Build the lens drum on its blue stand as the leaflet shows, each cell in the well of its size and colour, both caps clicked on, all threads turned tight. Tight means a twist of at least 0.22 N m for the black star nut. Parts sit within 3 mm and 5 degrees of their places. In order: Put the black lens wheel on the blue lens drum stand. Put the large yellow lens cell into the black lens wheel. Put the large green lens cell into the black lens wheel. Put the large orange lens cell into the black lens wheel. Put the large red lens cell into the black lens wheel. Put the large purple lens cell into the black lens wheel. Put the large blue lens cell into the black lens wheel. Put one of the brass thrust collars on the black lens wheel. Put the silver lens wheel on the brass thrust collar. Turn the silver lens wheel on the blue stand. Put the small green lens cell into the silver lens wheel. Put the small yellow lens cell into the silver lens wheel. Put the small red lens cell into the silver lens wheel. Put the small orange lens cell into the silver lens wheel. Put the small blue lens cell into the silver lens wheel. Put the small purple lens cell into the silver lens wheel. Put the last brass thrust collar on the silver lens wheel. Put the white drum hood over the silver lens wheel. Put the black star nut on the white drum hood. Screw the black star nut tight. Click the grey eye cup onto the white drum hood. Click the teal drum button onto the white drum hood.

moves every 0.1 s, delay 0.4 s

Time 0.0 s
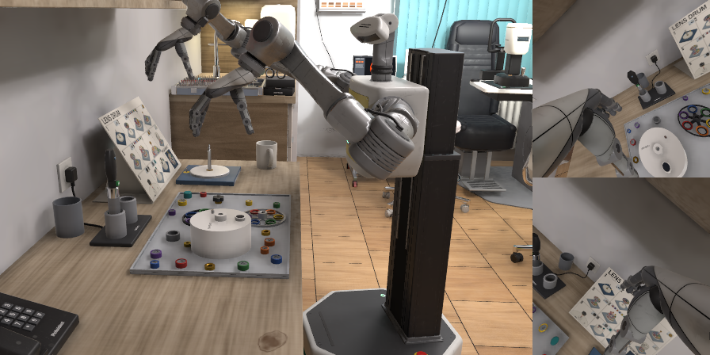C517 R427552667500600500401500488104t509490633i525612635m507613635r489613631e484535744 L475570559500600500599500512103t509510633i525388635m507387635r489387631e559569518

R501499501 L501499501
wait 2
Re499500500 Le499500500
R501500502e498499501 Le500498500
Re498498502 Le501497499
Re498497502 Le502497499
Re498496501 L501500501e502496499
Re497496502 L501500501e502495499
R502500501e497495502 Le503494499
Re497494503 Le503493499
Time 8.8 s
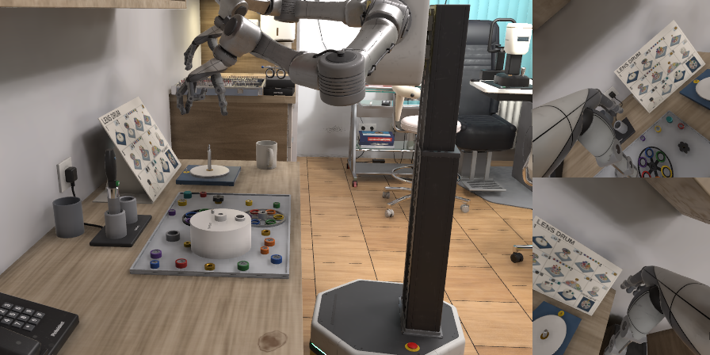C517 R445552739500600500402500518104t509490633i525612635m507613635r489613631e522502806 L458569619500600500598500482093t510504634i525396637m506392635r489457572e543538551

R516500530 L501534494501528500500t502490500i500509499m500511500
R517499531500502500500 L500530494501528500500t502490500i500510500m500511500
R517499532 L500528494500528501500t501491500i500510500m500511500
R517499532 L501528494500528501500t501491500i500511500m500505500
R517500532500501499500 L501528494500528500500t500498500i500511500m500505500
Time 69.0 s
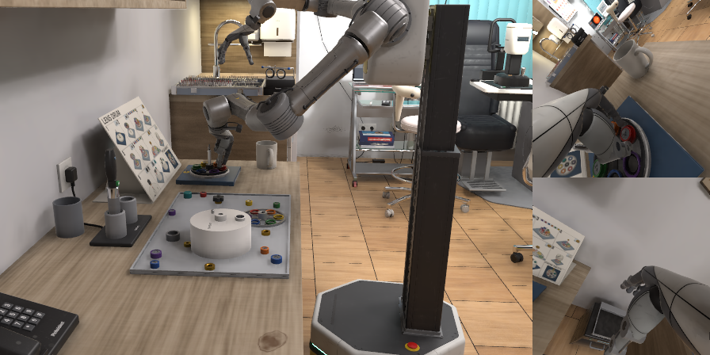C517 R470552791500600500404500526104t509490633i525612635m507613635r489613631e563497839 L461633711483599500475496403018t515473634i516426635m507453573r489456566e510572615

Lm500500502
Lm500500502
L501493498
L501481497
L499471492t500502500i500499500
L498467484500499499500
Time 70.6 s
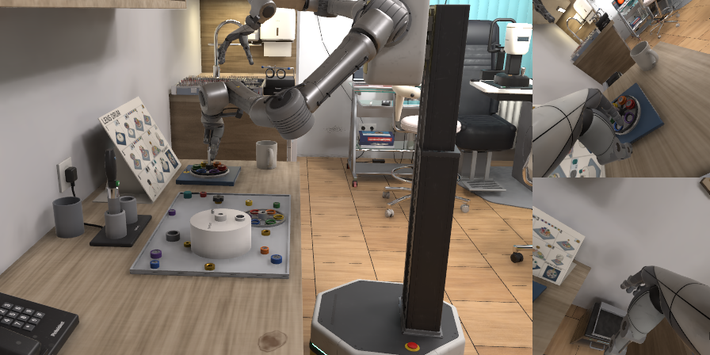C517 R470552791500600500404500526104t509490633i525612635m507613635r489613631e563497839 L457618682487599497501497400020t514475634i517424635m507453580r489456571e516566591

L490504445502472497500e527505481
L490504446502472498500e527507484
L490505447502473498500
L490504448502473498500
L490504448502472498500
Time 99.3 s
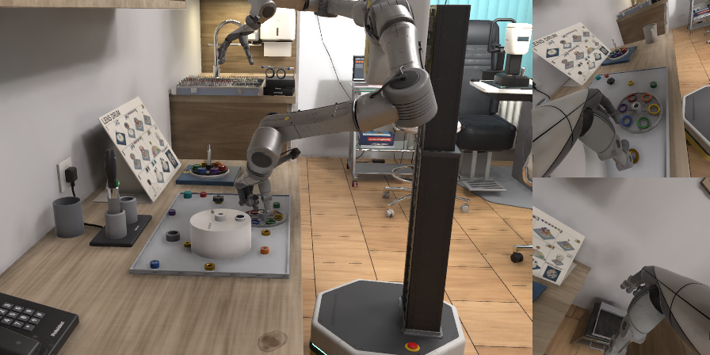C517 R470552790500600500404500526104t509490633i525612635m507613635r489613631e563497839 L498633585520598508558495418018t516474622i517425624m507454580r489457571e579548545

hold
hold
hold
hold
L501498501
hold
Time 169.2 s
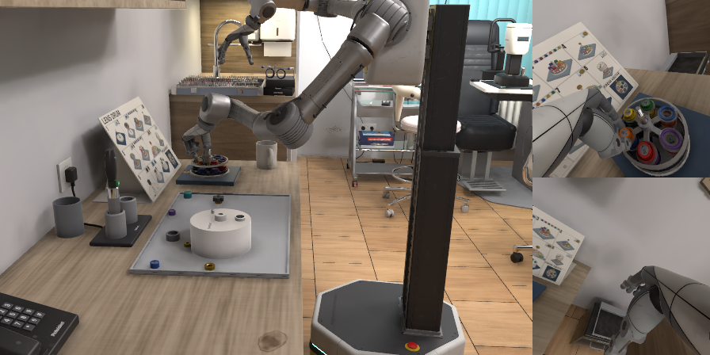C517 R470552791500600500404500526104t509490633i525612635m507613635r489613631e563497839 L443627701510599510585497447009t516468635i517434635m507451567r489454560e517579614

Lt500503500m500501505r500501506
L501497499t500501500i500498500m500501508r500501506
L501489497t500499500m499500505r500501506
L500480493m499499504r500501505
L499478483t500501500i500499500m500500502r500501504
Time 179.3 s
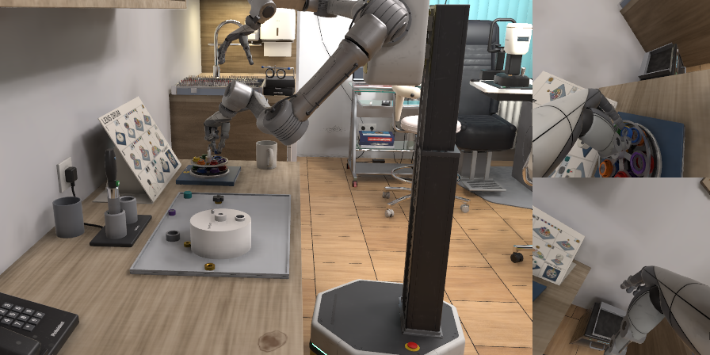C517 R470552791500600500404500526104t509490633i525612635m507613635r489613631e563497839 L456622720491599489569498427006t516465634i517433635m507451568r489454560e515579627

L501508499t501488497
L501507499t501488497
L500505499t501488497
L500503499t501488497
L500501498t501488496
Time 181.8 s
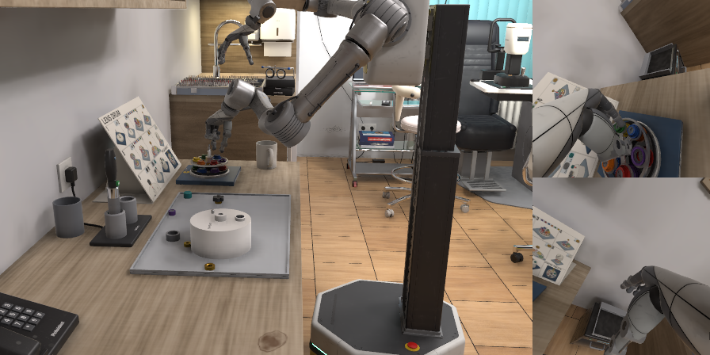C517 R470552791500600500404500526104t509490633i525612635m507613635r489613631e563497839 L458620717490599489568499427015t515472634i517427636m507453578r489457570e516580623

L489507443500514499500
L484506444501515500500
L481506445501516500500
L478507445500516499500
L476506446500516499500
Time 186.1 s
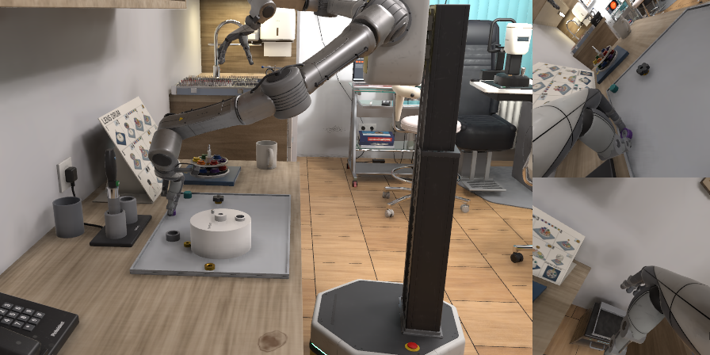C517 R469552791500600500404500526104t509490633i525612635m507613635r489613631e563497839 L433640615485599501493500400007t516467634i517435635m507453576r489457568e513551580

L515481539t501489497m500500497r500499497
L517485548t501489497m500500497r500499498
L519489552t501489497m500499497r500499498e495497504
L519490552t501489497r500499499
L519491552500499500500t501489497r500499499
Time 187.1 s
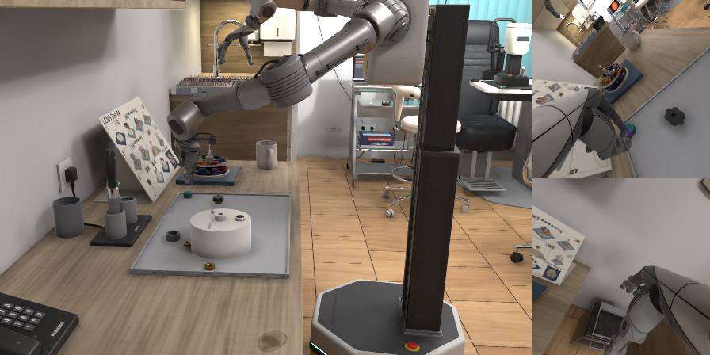C517 R469552791500600500404500526104t509490633i525612635m507613635r489613631e563497839 L442627647484599500494499400007t516467634i517435635m507452568r489454560e513544575

L519491553t501489497
L519491552t501489497
L519491552500499500500t501489497
L519492551t501489497
L518495547t501489497
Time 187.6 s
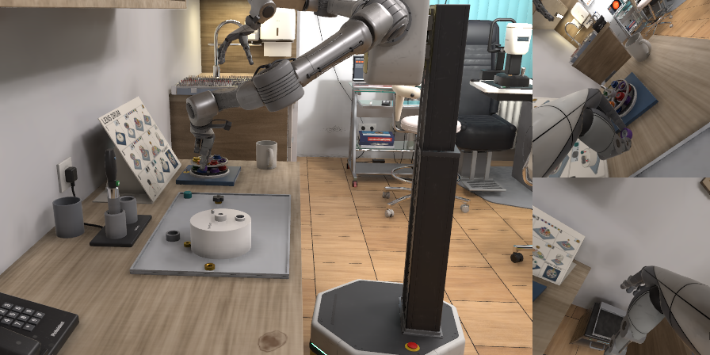C517 R470552791500600500404500526104t509490633i525612635m507613635r489613631e563497839 L450623674485599499495498400007t516467634i517435635m507452568r489454560e508548584

L515498541t500489497
L511504531t500489497
L508508520t500489497
L505507508t500489497
L502502501t500490497
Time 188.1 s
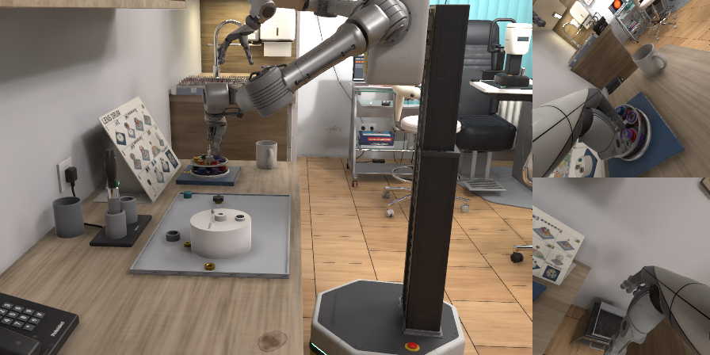C517 R470552791500600500404500526104t509490633i525612635m507613635r489613631e563497839 L458619701485599498496498400007t516467634i517435635m507452568r489454560e503554600

Lt500490497
Lt500489497
Lt500489497
Lt500490497
Lt500490497
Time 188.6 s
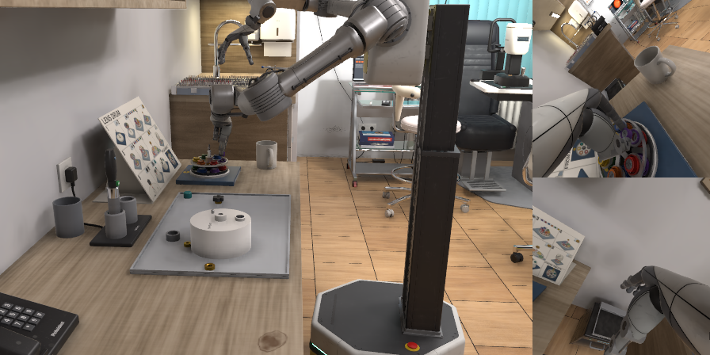C517 R470552791500600500404500526104t509490633i525612635m507613635r489613631e563497839 L461622711485599498496498400007t516467634i517435635m507452568r489454560e502558607

L501499498t500490497
Lt500490497
Lt500490498
Lt500490498
Lt500489497
L500502499t500489497
L500506499502500500500t500489497
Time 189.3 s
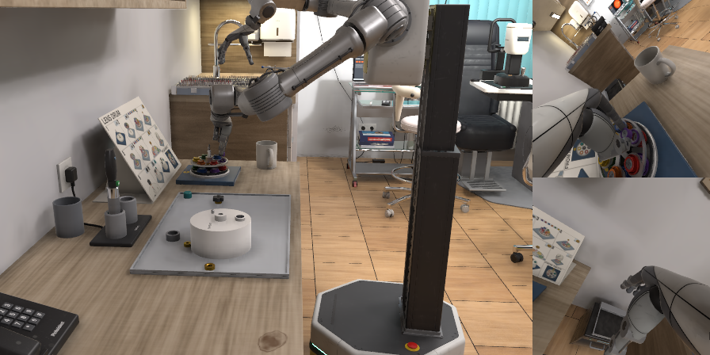C517 R470552791500600500404500526104t509490633i525612635m507613635r489613631e563497839 L461622711485599499496498400007t516467634i517435635m507452568r489454560e502558607

L501508500t500490497
L501508500502500501500t500490497i502511496
L501507499t500490497
L501506498t500489497
L500503499t500489497
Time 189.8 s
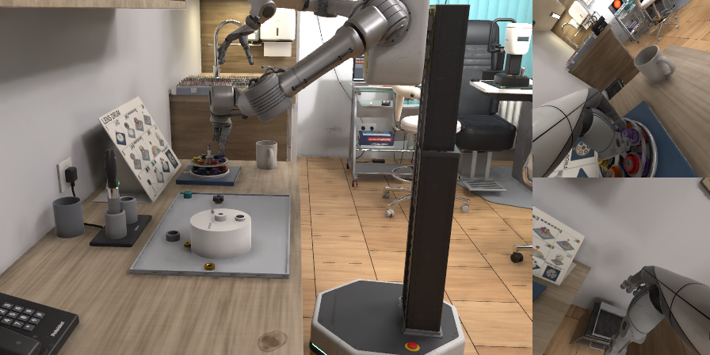C517 R470552791500600500404500526104t509490633i525612635m507613635r489613631e563497839 L461623711485599500496499400007t516467634i517435635m507452568r489454560e503559607

Lt500489497i501510497
Lt500489497
L502499499t500489497
Lt500489497
L501499498t500489497
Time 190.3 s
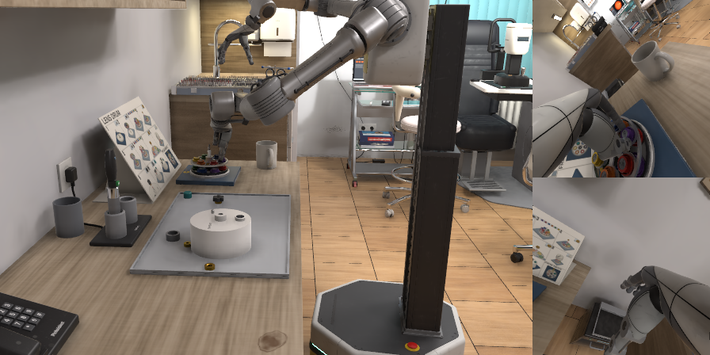C517 R470552791500600500404500526104t509490633i525612635m507613635r489613631e563497839 L461627711484599501496500400007t516467634i517435635m507452568r489454560e504561608

Lt500494499i501505499
Lt500501500i500501500
Li500499500
Lt500501500
Li500499500
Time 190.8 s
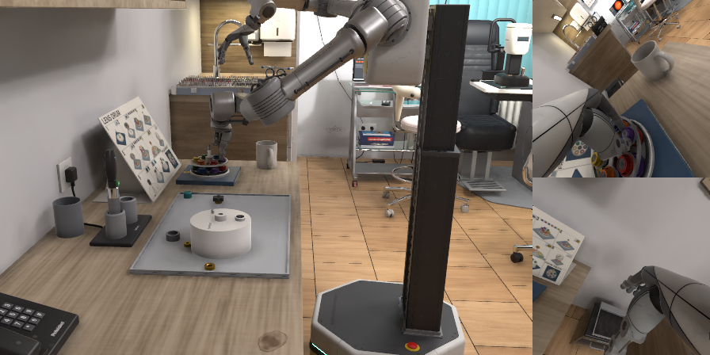C517 R470552791500600500404500526104t509490633i525612635m507613635r489613631e563497839 L461627711484599501496500400007t516467634i517435635m507452568r489454560e504561607

Lt500501500i500499500
Lt500503500i500497500
hold
Lt500501500i500497500m500500502r500502504
Lm500501508r500501506
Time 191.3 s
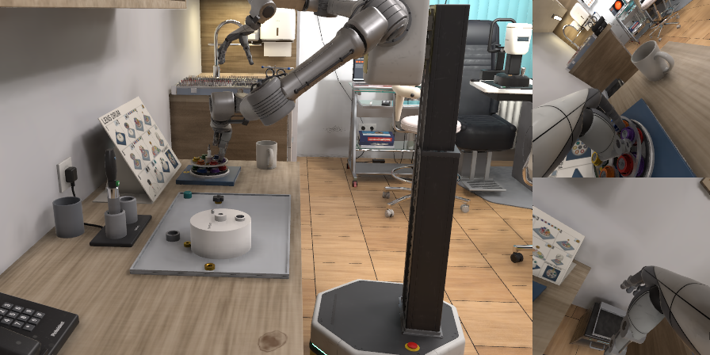C517 R470552791500600500404500526104t509490633i525612635m507613635r489613631e563497839 L461627711484599501496500400010t515469634i517433635m507452568r489454560e504561607

Li499498500m500500506r500501506
L501498499m500500503r500501506
Lm500500502r500501505
Lr500501504
Lm500500502
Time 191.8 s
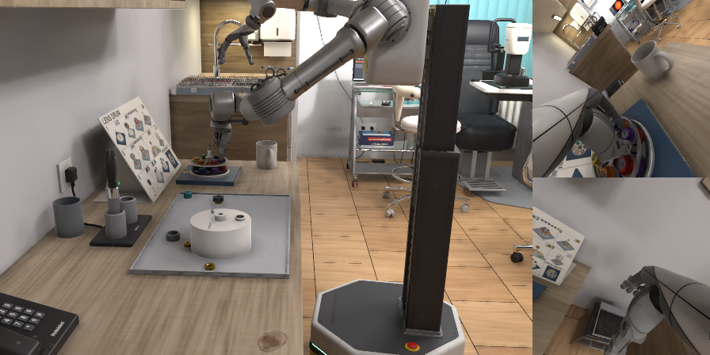C517 R470552791500600500404500526104t509490633i525612635m507613635r489613631e563497839 L461627711484599501496500400014t515471634i517429635m507452569r489455562e504561607

Lm500500502
Lm500500502
L501493499m500500502
L501483499m500500502
L501470499m500500502
L501460499
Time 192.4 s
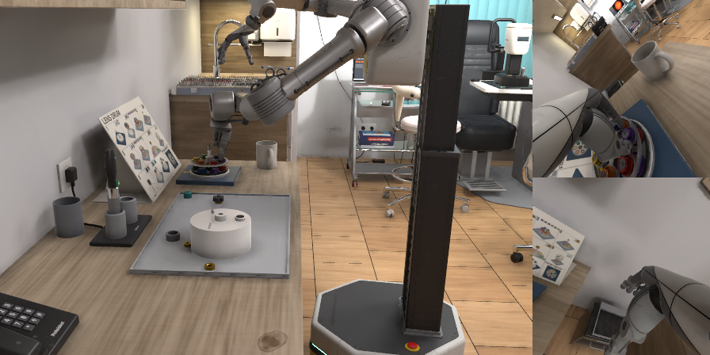C517 R470552791500600500404500526104t509490633i525612635m507613635r489613631e563497839 L461626711484599501496500400014t515471634i516427636m507453577r489457571e504561607

L501464499
L501479499
hold
hold
hold
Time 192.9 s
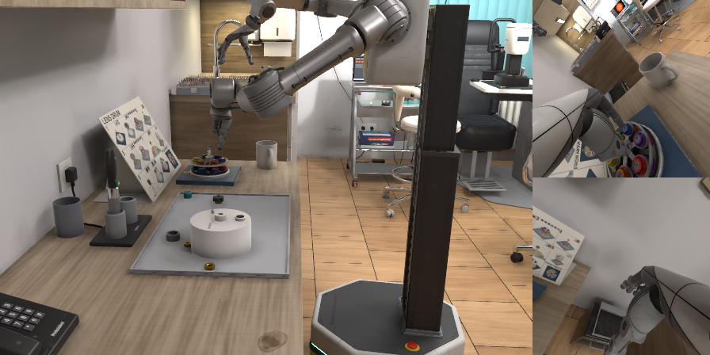C517 R470552791500600500404500526104t509490633i525612635m507613635r489613631e563497839 L461613711483599501496501400014t515471634i516428636m507453579r489457571e502556605

Lt500501500i500498500
Lt498509502i499489502
Lt496523502i499475502
Lt495531500i500467499
Lt495529497i501474496
hold
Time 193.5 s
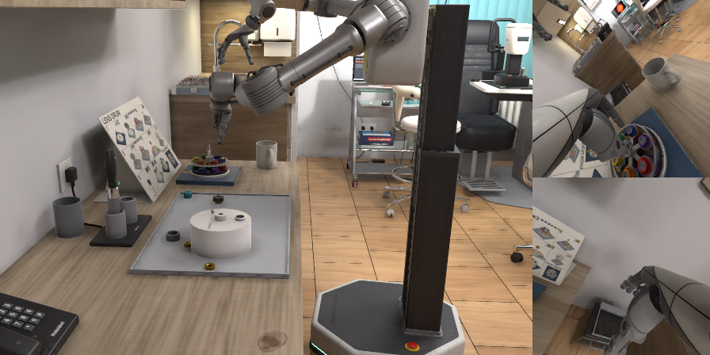C517 R470552791500600500404500526104t509490633i525612635m507613635r489613631e563497839 L461611711484599501496501400015t515471634i516427636m507453580r489457571e500554604

hold
hold
hold
L501488497t501495501i500500499
L501478492t501491501i500504500
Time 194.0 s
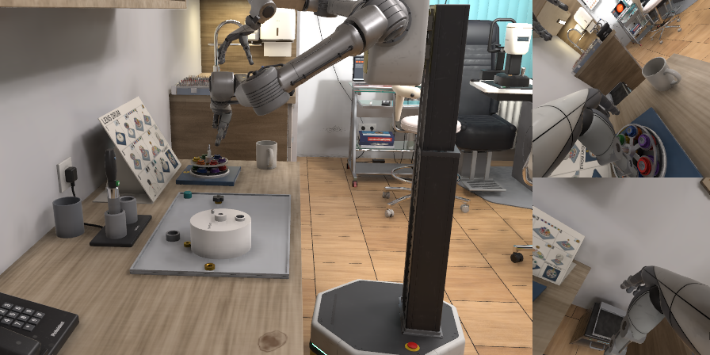C517 R470552791500600500404500526104t509490633i525612635m507613635r489613631e563497839 L461611711484599501496501400069t509508634i516392636m507453580r489457571e500554604

L500477480500499499500t502489500i500506499
L501484466500497499500t502490500i500504499
L501491453500494498500t502490498i500503498
L501496445499492497500t502490495i500504499
L501500441499491497500t502490492i500507496
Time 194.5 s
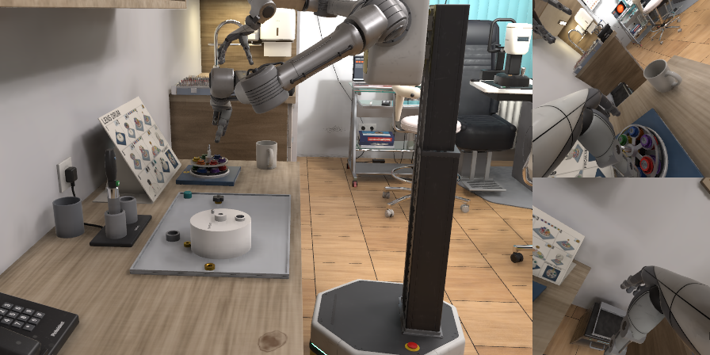C517 R469552791500600500404500526104t509490633i525612635m507613635r489613631e563497839 L461607710484599501496501400063t509505634i516397637m507453580r489457571e500551603

L501502441499490497500t502491491i500510493
L501503442500488496500t502491493i500510490e524485459
L500504442500487496500t502490497i500509492
L500504441500486496500t501493499i500509496
L500505441500486496500i501504498
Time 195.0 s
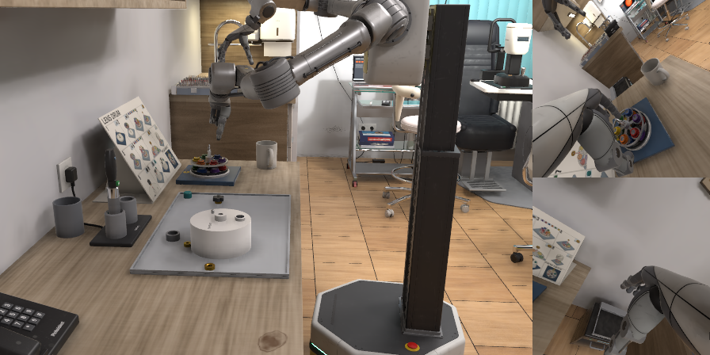C517 R470552791500600500404500526104t509490633i525612635m507613635r489613631e563497839 L462602686487599499507500400041t513487629i516406635m507453580r489457571e508546583

L501504441500485495500i500503499
L501504441500484495500t499504502
L500504442501484496500t499505502i501505499m500500499r500500499
L500504442501484496500t500499499i500501500m499500501r500500501
L500504441501484496500t500499498i500501501r500500501
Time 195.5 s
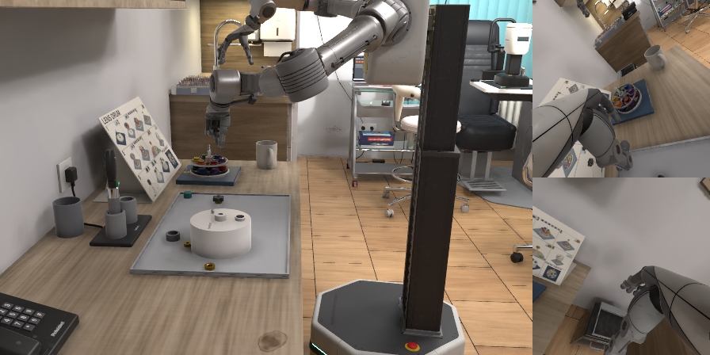C517 R470552791500600500404500526104t509490633i525612635m507613635r489613631e563497839 L464604656494600498530500405021t515475623i517422624m507453580r489457571e523538563

L501504441501483495500i500500501m500500501
L501504441502483496500t500497499
L500504441502484496500i500502499m500500499r500500499
L500503441502484496500t500499500i500501500m500499500
L501503441502484497500t500499500i500499500m500499500
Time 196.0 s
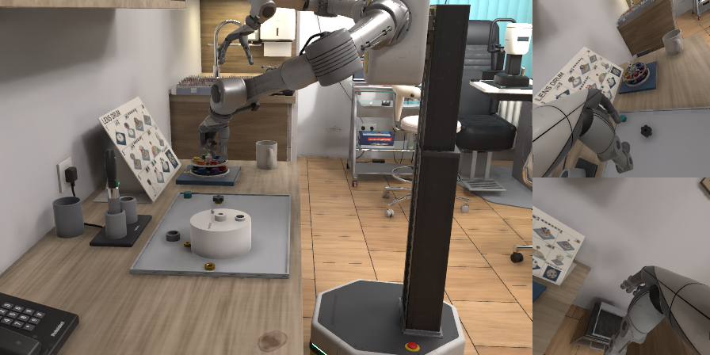C517 R470552790500600500404500526104t509490633i525612635m507613635r489613631e563497839 L465607626502600499555498417022t515477623i517424623m506453580r489457572e539526549

L501504441502485497500i500499500m500500501
L501504441502486497500
L501503441502486497500
L501503440502486498500
L501504441502487498500
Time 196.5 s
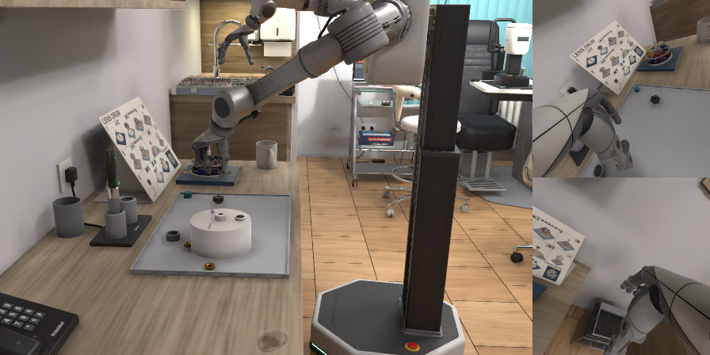C517 R469552790500600500404500526104t509490633i525612635m507613635r489613631e563497839 L466609596509599506577497436019t516475622i517425624m507452580r489457571e550514543

L501505441502488498500
L502508442502490498500e504515499
L501513444501491498500e500522501
L501521448501493499500e496533503
L501529453500495499500e493541507
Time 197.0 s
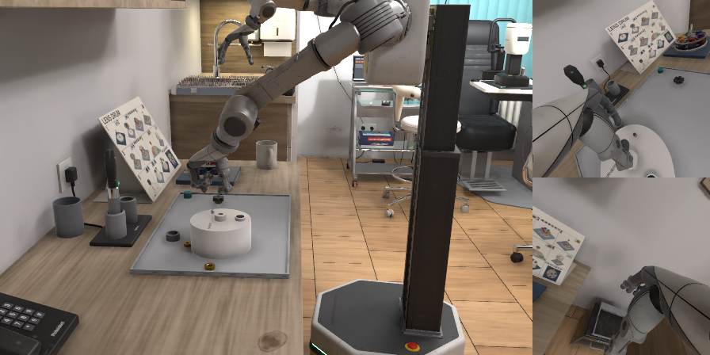C517 R469552790500600500404500526104t509490633i525612635m507613635r489613631e563497839 L468612565511599514590496457019t516474622i517424623m507453581r489457571e555510542

L501537464e488548511
L501540476499499500500e486546515
L502536489e486537514
L501526497
L501514500
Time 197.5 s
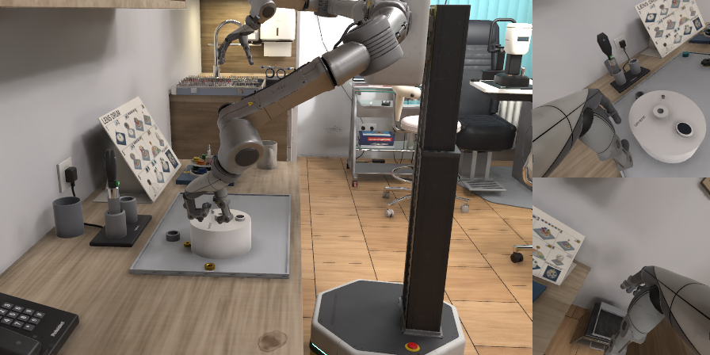C517 R470552790500600500404500526104t509490633i525612635m507613635r489613631e563497839 L469621538511598519595495470019t516474622i517424623m507453581r489457571e556523542

hold
hold
hold
hold
hold
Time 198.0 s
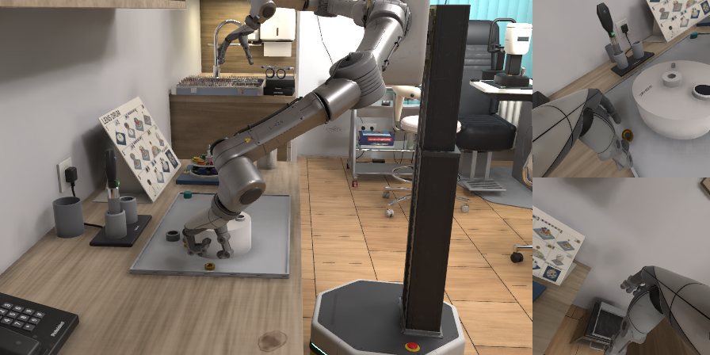C517 R469552790500600500404500526104t509490633i525612635m507613635r489613631e563497839 L469637531511598519596495471019t516474622i517424623m507453581r489457571e551540548

L501498502
hold
hold
L501498501
hold
hold
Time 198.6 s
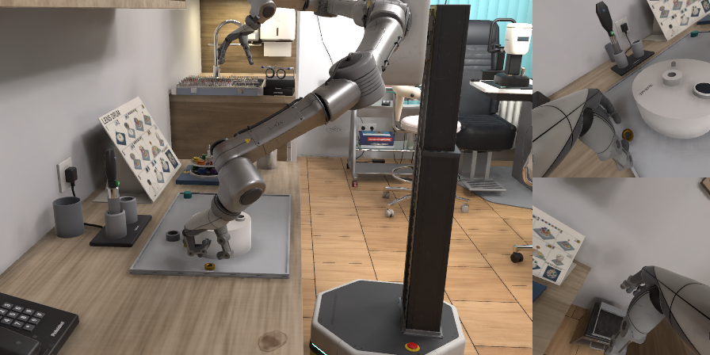C517 R469552790500600500404500526104t509490633i525612635m507613635r489613631e563497839 L469637531511598518596495471019t516474622i517424623m507453581r489457571e551539548

L500504502
L500510504
L500513504
L501511502
L501508500
L501504500
L501501501
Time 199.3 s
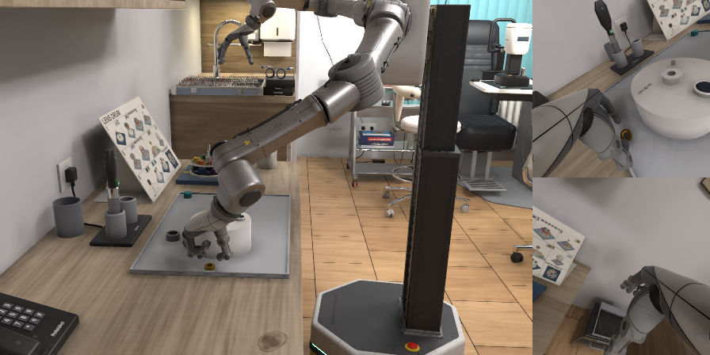C517 R470552790500600500404500526104t509490633i525612635m507613635r489613631e563497839 L469639531511598518596495471019t516474622i517424623m507453581r489457571e550541549

hold
Lt500499500i500501500
Lt501495500i501505500
hold
Lt500496500i500505500
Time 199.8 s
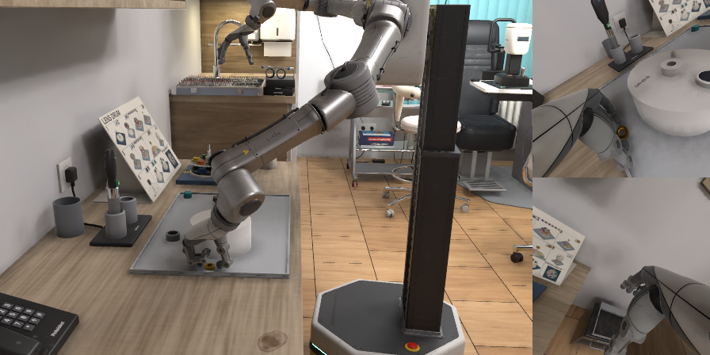C517 R469552790500600500404500526104t509490633i525612635m507613635r489613631e563497839 L469644532511598519596495471019t516474622i517424623m507453581r489457571e548545551

Lt501496500i500504500
Lt501496500i500505500
Lt501496500i501505500
Lt500500501i500501500
Lt500497499i500503498m500500498r500500499
Lt500496499i500504498m500500496r500500497
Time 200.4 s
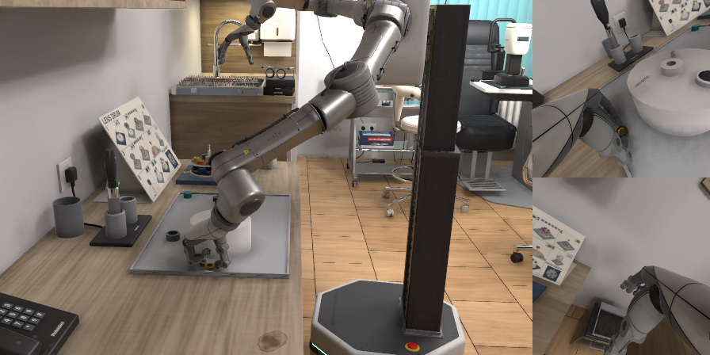C517 R469552790500600500404500526104t509490633i525612635m507613635r489613631e563497839 L469644532511598518596495471011t516469622i518430623m507453581r489457571e548545551

Lt500496498r500500497
Lt501495499i501504499m500500497r500500497
Lm500500497r500500497
Lm500500497r500500497
Lm500500497r500500497
L501499501m500500497r500499497
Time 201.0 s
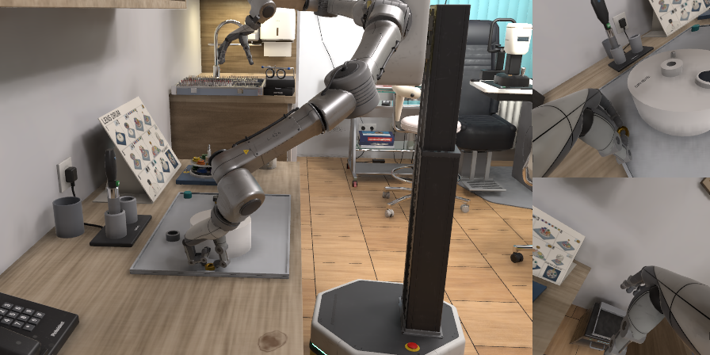C517 R469552790500600500404500526104t509490633i525612635m507613635r489613631e563497839 L469643532511598518596495471007t517466622i518433623m507453578r489457569e548545551

L501495501
L501489501m500499497
L501478502t500496498i500502499m500499499r500499499
L501467504t500497499m500500501r500499501
L501457510
